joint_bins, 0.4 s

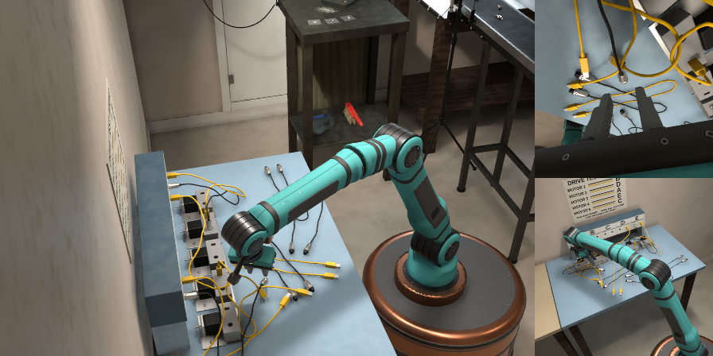R joints -23 23 70 -14 105 145, 781 245 122, -21 -33 -92, 83 -56 1, 32. Base. Camera 1071 1380 1283, -22 -77 -59, -95 31 -4

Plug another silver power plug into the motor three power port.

128 128 129 127 127 129 73 128 128 128
